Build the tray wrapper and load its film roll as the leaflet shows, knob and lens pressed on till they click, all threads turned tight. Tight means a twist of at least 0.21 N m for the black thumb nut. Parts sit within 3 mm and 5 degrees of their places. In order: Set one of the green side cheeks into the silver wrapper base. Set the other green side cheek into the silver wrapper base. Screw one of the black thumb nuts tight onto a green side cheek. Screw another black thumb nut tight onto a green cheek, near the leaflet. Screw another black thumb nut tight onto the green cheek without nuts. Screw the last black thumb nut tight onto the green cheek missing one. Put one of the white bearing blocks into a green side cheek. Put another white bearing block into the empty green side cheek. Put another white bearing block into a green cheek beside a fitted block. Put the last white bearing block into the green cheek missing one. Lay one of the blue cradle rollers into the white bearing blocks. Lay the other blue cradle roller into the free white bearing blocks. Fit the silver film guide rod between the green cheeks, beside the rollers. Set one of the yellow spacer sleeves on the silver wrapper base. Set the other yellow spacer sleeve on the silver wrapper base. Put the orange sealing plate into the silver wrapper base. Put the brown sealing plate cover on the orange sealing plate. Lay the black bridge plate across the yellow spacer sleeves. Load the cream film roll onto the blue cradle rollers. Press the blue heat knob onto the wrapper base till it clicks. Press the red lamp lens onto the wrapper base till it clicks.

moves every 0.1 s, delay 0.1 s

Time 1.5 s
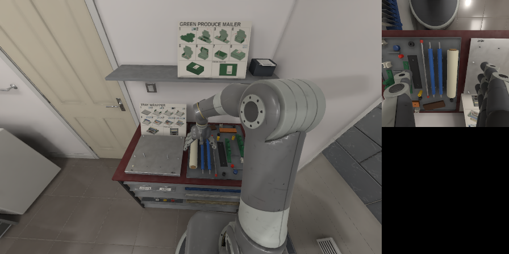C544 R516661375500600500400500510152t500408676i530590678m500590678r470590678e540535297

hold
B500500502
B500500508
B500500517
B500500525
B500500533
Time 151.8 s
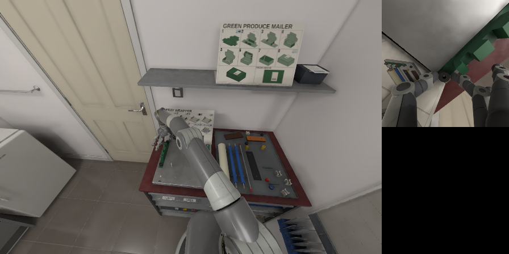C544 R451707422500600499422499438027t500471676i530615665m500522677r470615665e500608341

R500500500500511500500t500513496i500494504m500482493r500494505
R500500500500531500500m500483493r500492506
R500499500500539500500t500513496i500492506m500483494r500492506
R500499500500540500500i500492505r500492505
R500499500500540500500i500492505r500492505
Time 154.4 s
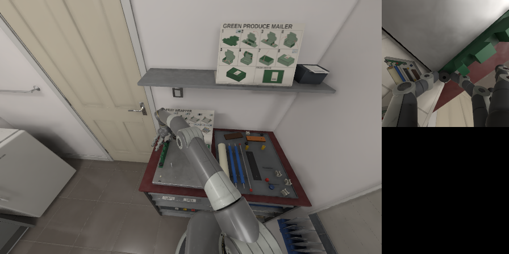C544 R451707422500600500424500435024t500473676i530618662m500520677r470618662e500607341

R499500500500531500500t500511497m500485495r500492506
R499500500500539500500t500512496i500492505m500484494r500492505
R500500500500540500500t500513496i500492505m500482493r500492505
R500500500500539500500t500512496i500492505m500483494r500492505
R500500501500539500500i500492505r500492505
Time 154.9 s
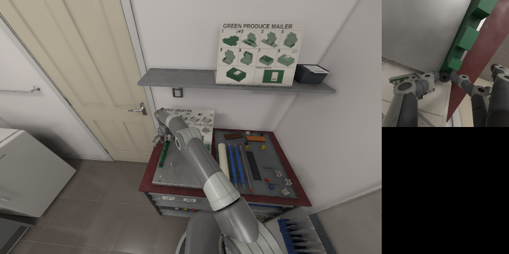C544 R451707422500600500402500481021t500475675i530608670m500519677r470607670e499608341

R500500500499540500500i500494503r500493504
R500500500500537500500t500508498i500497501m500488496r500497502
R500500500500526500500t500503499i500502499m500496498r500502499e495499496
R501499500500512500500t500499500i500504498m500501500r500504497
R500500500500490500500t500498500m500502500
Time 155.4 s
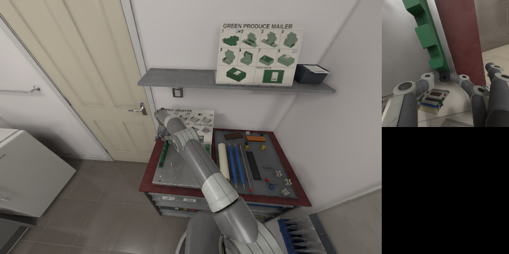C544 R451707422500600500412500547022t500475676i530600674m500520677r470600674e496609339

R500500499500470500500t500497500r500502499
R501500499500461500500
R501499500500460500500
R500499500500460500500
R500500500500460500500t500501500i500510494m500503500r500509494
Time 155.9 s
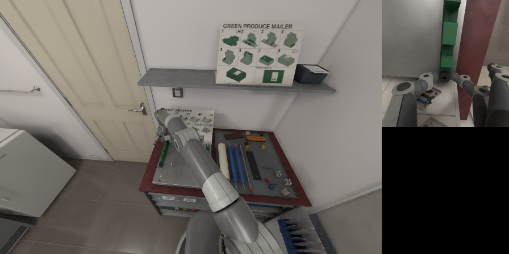C544 R451707422500600500400500498027t500471676i530603673m500522677r470604672e498608340

R500500499500461500500i500515490r500514491
R501500499500463500500t500504500i500519485m500499500r500519485
R501500500500473500500t500501500i500513489m500499500
R500500500500488500500t500505499i500504496m500492498r500504496
R499500500500511500500t500509497i500495504m500486495r500499500
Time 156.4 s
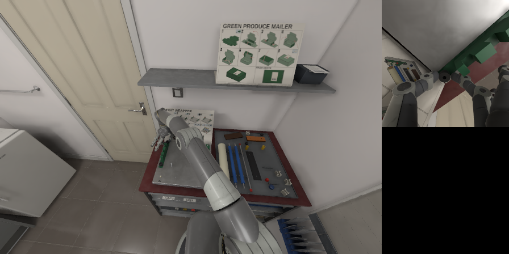C544 R451707422500600500424500435027t500473676i530621659m500523677r470620661e499608341

R499500500500531500500t500512496i500493506m500482494r500496503
R499500500500539500500i500492506r500495504
R500499500500540500500t500513496i500492506m500483494r500496503
R500499500500540500500i500492505r500498502
R500499500500539500500i500492505r500498501
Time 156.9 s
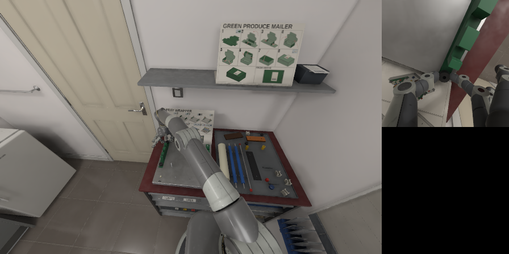C544 R451707422500600500402500481021t500474675i530614665m500519677r470611668e498608340

R500499500500539500500i500492505r500498501
R500499500500538500500t500509497i500495503m500487495
R500499500500527500500t500503499i500501499m500495499r500504498
R500499500500512500500t500499500i500505497m500501500r500506496
R500500499500489500500t500498500m500502500
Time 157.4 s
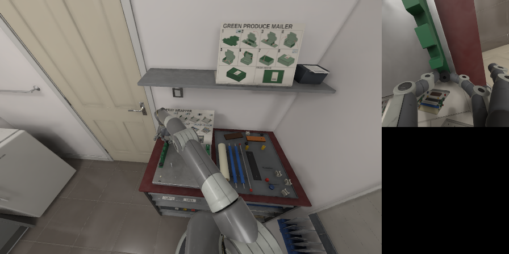C544 R451707422500600500412500547022t500474675i530604671m500519677r470605672e496609339

R500500499500469500500
R501499500500461500500
R501499500500461500500
R501500499500461500500
R500500499500460500500
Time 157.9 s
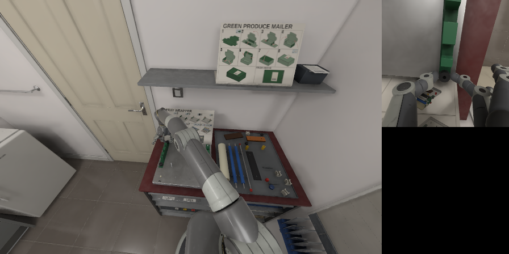C544 R451707422500600500400500498026t500472676i530609668m500522677r470610669e498608340

R500500500500461500500
R500500500500463500500t500499500i500516488m500502501r500514488
R500500500500473500500t500503499i500514490m500497499r500513490
R500500500500488500500t500508498i500505497m500489497r500505496
R500500499500511500500t500513496i500492506m500482493r500493506
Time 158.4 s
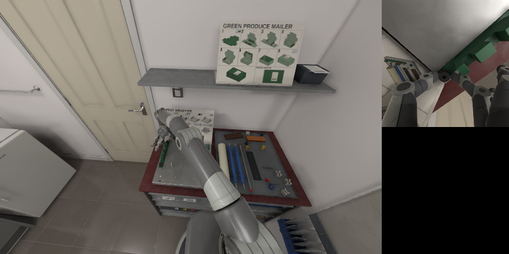C544 R451707422500600500424500435027t500472675i530621660m500522677r470620661e499608341

R500500500500531500500i500492506m500483494r500492506
R500500500500539500500t500513496i500492506m500483494r500492506
R500499500500540500500i500492505r500494504
R500499500500539500500i500492505r500498501
R500500500500539500500i500492505
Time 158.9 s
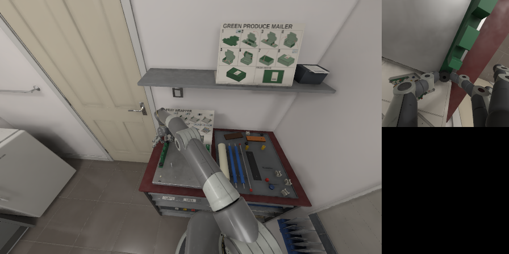C544 R451707422500600500402500481021t500475675i530611668m500519677r470608670e498609340

R500500500500540500500i500492505r500503498
R500499500500538500500t500509497i500495503m500487495r500504498
R500500499500527500500t500503499i500501499m500495498r500502499
R500500499500514500500t500499500i500505497m500501500r500499500
R500499499500506500500t500498500m500502500r500499501
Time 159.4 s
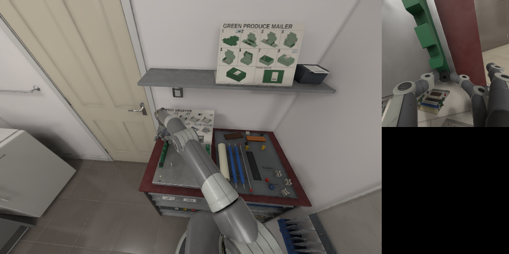C544 R451707422500600500412500548022t500475675i530602673m500520677r470606671e496609340

hold
Rr500498502
Rt500499500i500503498m500502500r500502499
R501500500500497500500t500501500
R501500500500483500500i500503498r500504497
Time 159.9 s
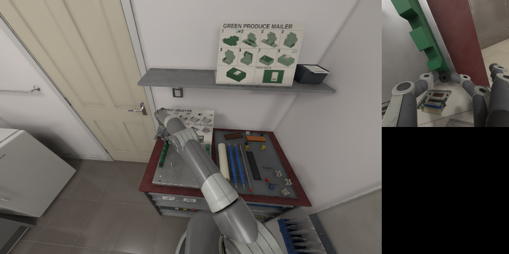C544 R451707422500600500415500552026t500473675i530607670m500522677r470604673e496609339

R500500500500468500500t500501500i500509494m500502500r500509494
R500500500500461500500t500500501i500511492m500502501r500512492
R500500500500460500500
R500499500500461500500r500508494
R500500499500461500500
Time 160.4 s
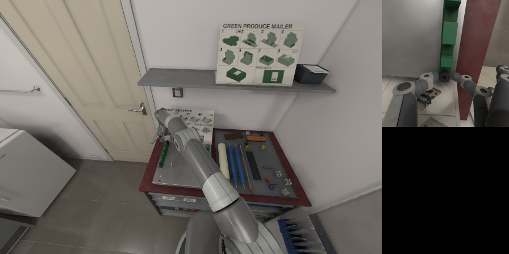C544 R451707422500600500400500498029t500473676i530618662m500525678r470615665e498609340

R501500499500461500500
R501500500500463500500i500505496m500496500r500506495
R500499500500473501500t500504499i500504497m500495499r500505496
R499500499500488500500t500509497i500497502m500488496r500501499
R499500499500511500500t500514495i500494505m500482493r500495504
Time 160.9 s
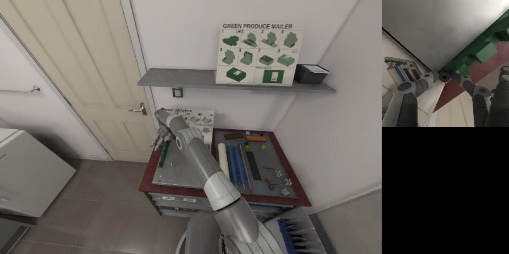C544 R451707422500600500424500435027t500473676i530624658m500523678r470622659e500608341

R499500500500531500500t500515495i500492506m500483493r500492506
R499499500500539500500i500492506m500484494r500492506
R500499500500539500500i500492506r500492506
R500499500500539500500i500492505r500492505
R500499500500540500500i500492505r500492505
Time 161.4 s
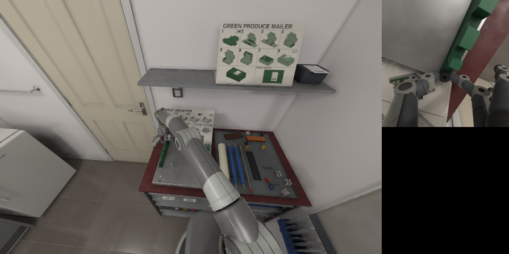C544 R451708422500600500402500481021t500475675i530612667m500519676r470613666e498608341

R500499500500540500500i500492505r500492505
R500499500500537500500t500510497i500495503m500488496r500495503
R500499500500526500500t500503499i500501499m500496499r500501499
R500499500500512500500t500499500i500505497m500501500r500505497
R500500499500490500500t500498500m500502500r500505497
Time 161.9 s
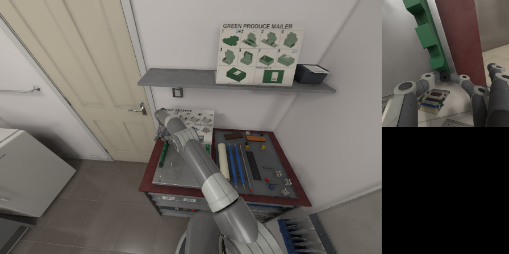C544 R451707422500600500412500547021t500475676i530603672m500520677r470604672e497608340

R500500499500470500500
R500499500500461500500
R501500500500460500500
R500500499500460500500
R501500500500461500500
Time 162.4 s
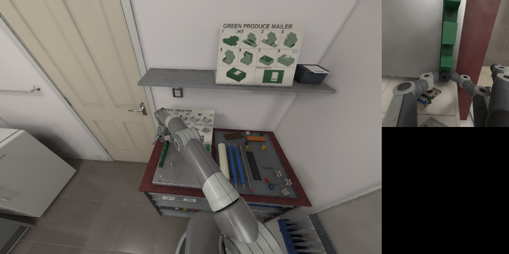C544 R451707422500600500400500498026t500473676i530608670m500522677r470609669e498608340

R501500500500461500500
R501500500500463500500t500499500i500516487m500500501r500516488
R499500499500473500500t500503499i500515489m500497500r500515489
R499500499500488500500t500503500i500513490m500499501r500512490
R500500500500511500500t500504499i500504497m500496499r500503497
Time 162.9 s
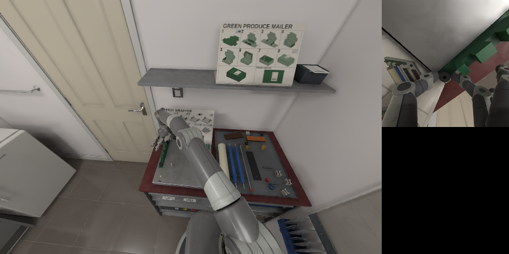C544 R451707422500600500424500435026t500472676i530620661m500522678r470621661e500608341

R500500500500531500500t500509498i500497502m500489496r500497502
R499500500500539500500t500513495i500492507m500481492r500495504
R499500500500540500500t500512496i500493506m500483493r500494505
R500499500500539500500t500513496i500492506m500482494r500495504
R500499500500539500500i500492506m500483494r500496503
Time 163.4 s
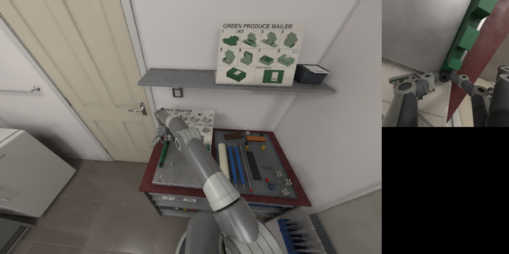C544 R451708422500600500402500481020t500475675i530618663m500519677r470614666e498608341

R500499500500539500500i500493505r500496502
R500499500500537500500t500509497i500495503m500487495r500498501
R500500500500527500500t500503499i500501499m500495498r500502499
R500499500500512500500t500499500i500504497m500501500r500501499
R500499499500489500500t500498500i500505497m500502500r500501500
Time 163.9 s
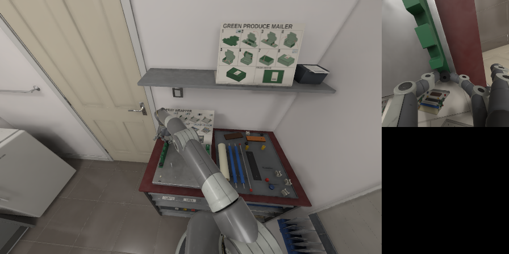C544 R451708422500600500412500547021t500475675i530609669m500520677r470610669e497609340

R500500499500470500500t500498500m500502500r500501499
R501500500500462500500r500502499
R501500500500460500500
R500500500500460500500
R500500499500461500500
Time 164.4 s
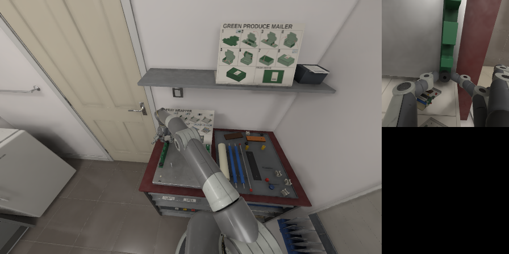C544 R451708422500600500400500498027t500472676i530614666m500522677r470612667e498608340

R500500499500461500500
R501499500500462500500i500511491m500501500r500513489
R500500500500473500500t500504499i500510492m500496499r500512490
R499500500500488500500t500508498i500505496m500488497r500506495
R500500500500511500500t500513496i500496503m500482494r500498502
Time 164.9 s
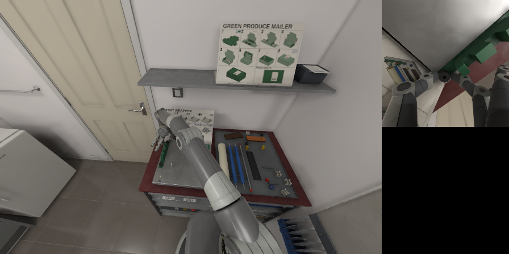C544 R451707422500600500424500435027t500472676i530621661m500522677r470619662e500608341

R500500500500531500500t500513496i500491507m500483494r500493505
R500500500500539500500t500514495i500492506m500483493r500492506
R500500500500540500500t500513496i500492506m500482493r500493505
R500499500500540500500i500492505r500492505
R500499500500539500500i500492505
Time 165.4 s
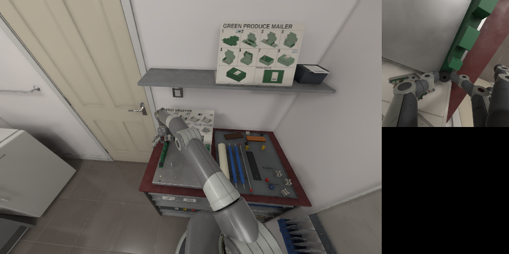C544 R451708422500600500402500481021t500474675i530613667m500519677r470612668e499609341

R500500500500539500500i500493504r500494503
R500499500500538500500t500510497m500486495r500497502
R500499500500527500500t500503499i500501500m500495499r500501500
R500500499500515500500t500499500i500504498m500501500r500503498
R500500499500506500500t500498500m500502500
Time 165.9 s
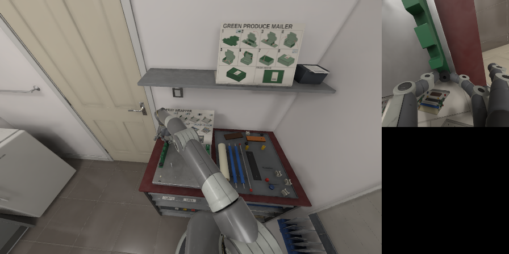C544 R451708422500600500412500547022t500474676i530605672m500520677r470605672e497609340

hold
Rt500499500
hold
R501499500500497500500
R501499500500483500500
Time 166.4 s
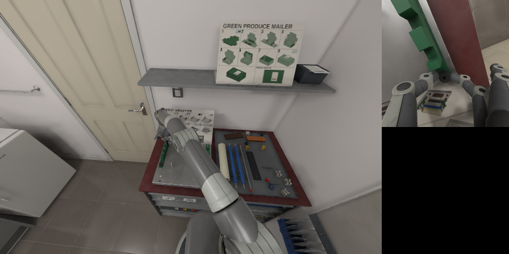C544 R451708422500600500414500552026t500472676i530608670m500522677r470607670e497609340

R500500500500468500500t500501500
R500500500500461500500i500503498m500502500r500503498
R500500500500460500500i500510493m500503500r500510493
R500499499500461500500i500510492r500512492
R501500499500461500500i500508494
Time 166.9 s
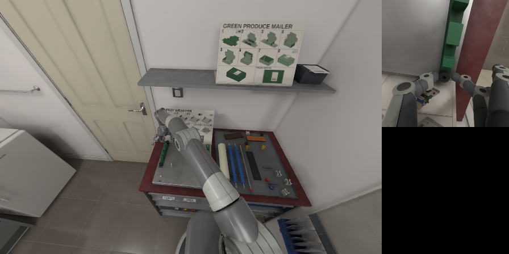C544 R451708422500600500400500490028t500472676i530614666m500524677r470613666e498609341

R500500500500461500500i500505496
R500500500500463501500t500499500i500509492m500497501r500506495
R500500500500473500500t500503499i500506494m500497499r500504496
R500499500500488500500t500508498i500501499m500490497r500501499
R500500499500511500500t500514496i500496503m500483494r500495504
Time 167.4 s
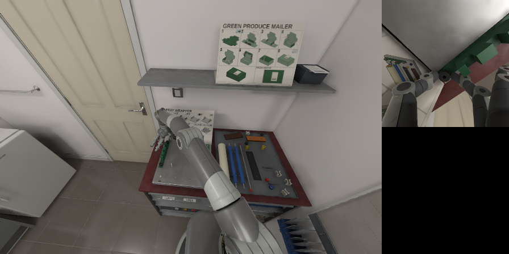C544 R451707422500600500425500434026t500473676i530620661m500522677r470621660e500609342

R500500500500531500500t500514496i500494505m500483494r500493505
R500500500500539500500t500514496i500494505m500484494r500493505
R499500500500540500500i500496503m500483494r500495503
R499500500500539500500i500496503r500499501
R500500500500539500500
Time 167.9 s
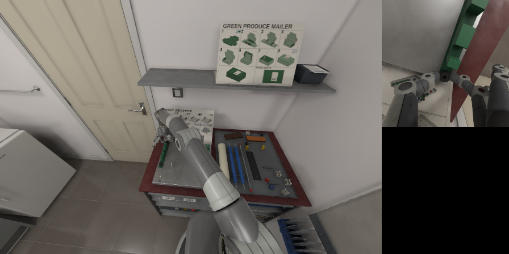C544 R451708422500600500401500488021t500475675i530611668m500519676r470606672e499609341

R500500500500540500500r500503498
R500500500500538500500t500510497m500487496r500501499
R500500500500527500500t500503499m500495499r500499501
R500500499500511500500t500499500i500501499m500501500
R500500499500489500500t500498500m500502500
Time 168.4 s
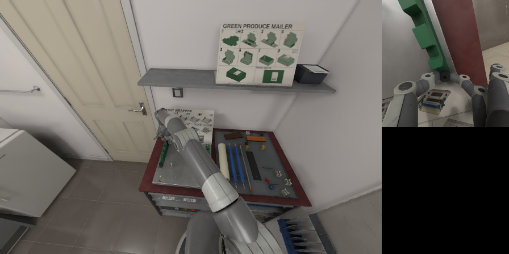C544 R451708422500600500413500549022t500475676i530609670m500520677r470605672e497609340

R500500499500470500500t500498500
R500500500500461500500
R500499500500460500500
R500500500500460500500
R501500500500461500500
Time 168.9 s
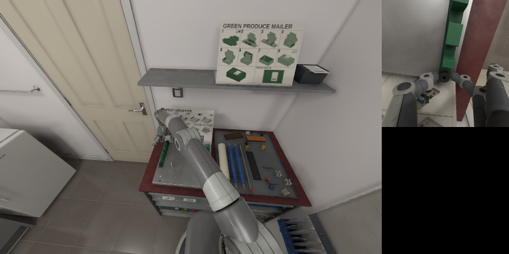C544 R451708422500600500400500490026t500472676i530606672m500522677r470606672e498608341

R502500500500461500500
R501499500500463500500t500504500i500519485m500500501r500517487
R500499500500473500500t500505499i500518486m500495499
R499500499500488500500t500509497i500512491m500487496r500510492
R499500499500511500500t500513495i500500499m500481493r500498501
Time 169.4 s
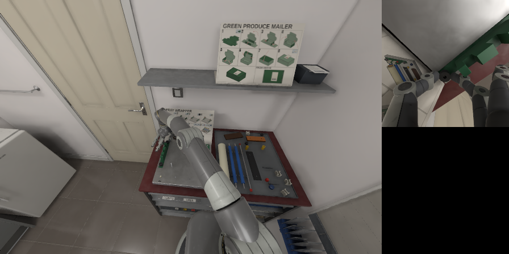C544 R451707422500600500425500434024t500474676i530618663m500521677r470620661e500608342

R499500500500531500500i500494504m500484494r500492506
R499500500500539500500t500514496i500492506m500483494r500492506
R499499500500539500500i500492505r500492505
R500499500500539500500i500492505r500492505e492499496
R500500500500540500500t500512496i500492505r500492505
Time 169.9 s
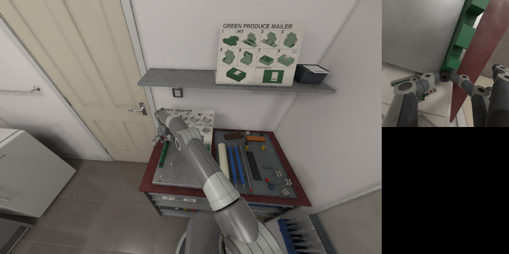C544 R451708422500600500401500488021t500475676i530609669m500519677r470610668e499609341

R500500500500540500500t500510497i500492505m500485495r500492505
R500500500500537500500t500507498i500495503m500490497r500495503
R500500500500526500500t500502499i500501499m500496499r500501499
R500500500500515500500t500499500i500505497m500501500r500505497
R500500500500506500500t500498500i500505497m500502500
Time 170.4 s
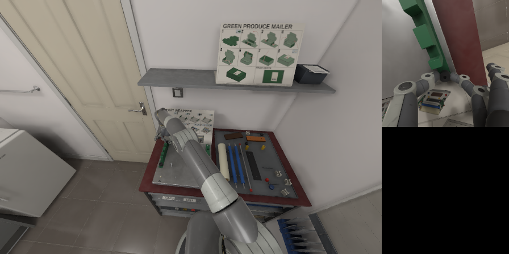C544 R451708422500600500413500549023t500474676i530603673m500520678r470603672e496609339

Rt500498500m500502500
R500500499500500500500
hold
Ri500504498m500502500r500504498
R501500501500497500500i500511493r500510493
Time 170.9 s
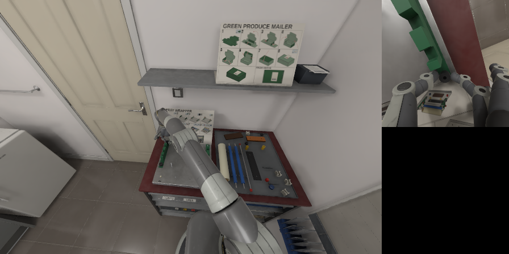C544 R451708422500600500415500552027t500472676i530607670m500523678r470607670e496609339

R501500501500484500500i500513491m500503500r500513491
R501500500500470500500r500511491
R500499499500463500500i500506495r500508493
R500499499500462500500i500505496r500505496
R500500499500463500500i500504496
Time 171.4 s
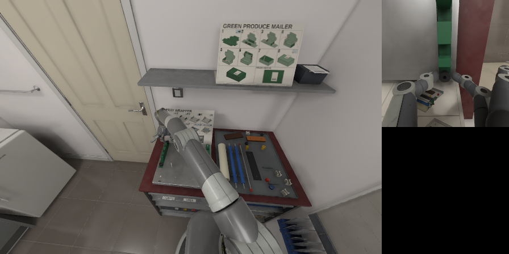C544 R451708422500600500400500508030t500472676i530621661m500526678r470622659e497609340

R500500500500465500500i500503497
R500500500500474500500i500504496
R500500500500485500500i500503497
R500500500500494500500
hold
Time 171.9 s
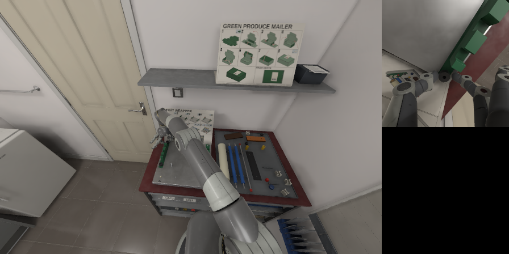C544 R451708422500600500408500460030t500472676i530620661m500526678r470624657e498609341

Ri500503497
Rt500504500i500505495m500497500r500500499
Rt500505500m500496500
Rt500502500m500496500r500501499
Rt500499500m500496501
Rm500496500
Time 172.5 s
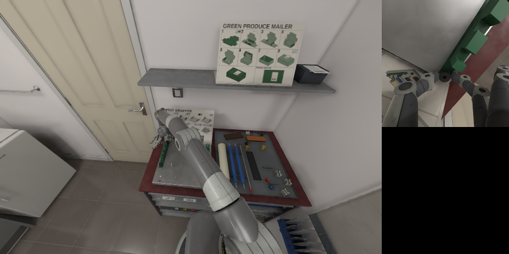C544 R451708422500600500408500460025t500474676i530619662m500522678r470625657e498609341

Rt500505498i500505495m500495498r500499501
Rt500515495i500502498m500483492r500494505
Rt500523491i500499501m500472486r500493506
R500499500500502500500t500525490i500495504m500468484r500492506
R500499500500516500500i500494504r500492506
R500499500500531500500i500494505r500492506
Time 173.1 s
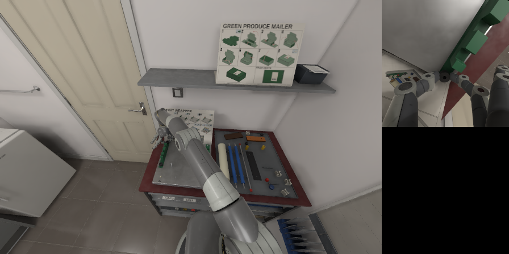C544 R451708422500600499408500461019t500476675i530616664m500519677r470618662e498609341

R500498500500537500500i500494504r500492505
R500498500500538500500i500492505r500492505
R500499500500537500500r500492505
R500498500501535500500i500495503r500492505
R500498500500526500500i500496502r500492505
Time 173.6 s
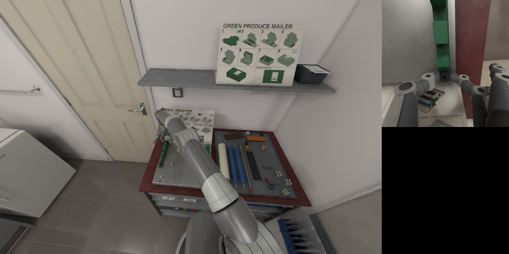C544 R451708422500600499404500527019t500476675i530605672m500519677r470606670e497609340

R500498500500515500500i500496502r500493504
R500498499500506500500
Ri500497501
R500499499500500500500
Ri500497501
Rt500517493i500498501m500475489
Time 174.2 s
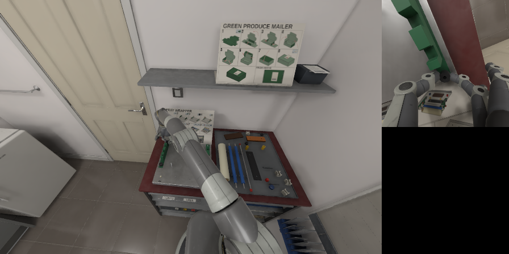C544 R451708422500600500415500552019t500476675i530598675m500519677r470597676e496609339

Rt500506498i500500501m500491497
Rt500499500i500502499m500501500
Rt500498500i500501499m500502500
R500499500t500497500m500502500
Rm500502500
Rt500498500
hold
Ri500512493m500503500r500513492
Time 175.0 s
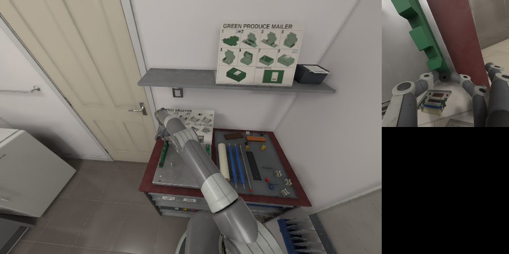C544 R451708422500600500415500552027t500472676i530599674m500523678r470597676e496609339

Ri500519488r500517490
R501500500i500519487r500516490
Ri500514490m500502500r500515489
Rr500511491
R499499500i500505496r500509493
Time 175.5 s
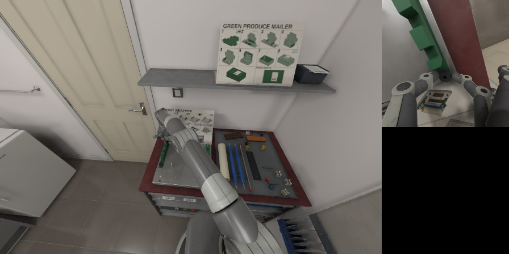C544 R451708422500600500415500552031t500472676i530621660m500526678r470618663e496609339

hold
R500500499500491500500t500502500m500498500
R501501499500476500500t500506499i500497503m500492498r500497502
R500500500500466500500t500502499i500501500m500497499r500499500
R500500500500462500500t500499500i500501499m500502501r500501499
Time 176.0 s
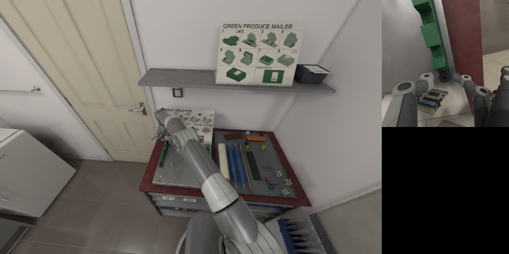C544 R451708422500600500405500530025t500474675i530623659m500522677r470622659e497609340

R500500500500462500500
R500499500500463500500t500498500i500502498
R500500500500469500500i500505496
R500500500500480500500
R501500500500490500500t500501500i500502498
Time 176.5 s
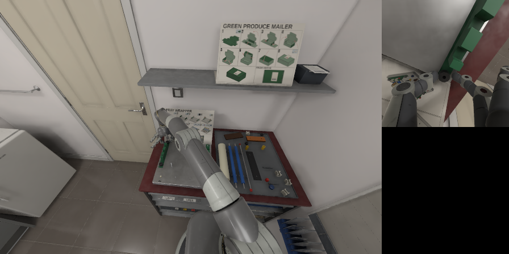C544 R451708422500600500406500465031t500471676i530624658m500526678r470625657e498609341

hold
hold
Rt500503500m500496500
Rt500504500m500495500
Rt500504500m500495500
Rt500499500m500495500
